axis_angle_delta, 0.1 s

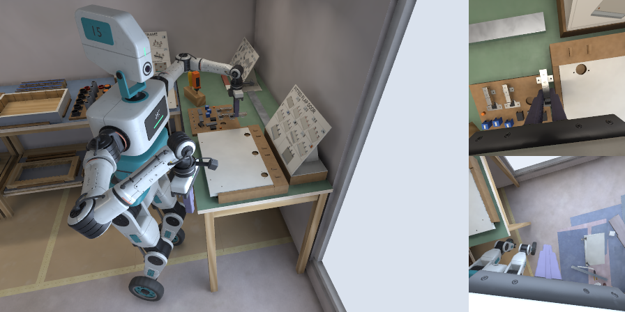R 379 -340 279, 0 0 -100, 0 -100 0, 0. L 368 530 111, -1 0 -100, 40 -92 0, 16. Base. Camera 636 -933 1028, -14 76 -64, 98 19 1

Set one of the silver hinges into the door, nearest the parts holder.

right position: 0.0 0.0 0.0
left position: 4.2 -3.3 0.1; rotation: -0.01 -0.32 -0.95 0.6; gripper: 0.0
base: 0.0 0.0 0.0
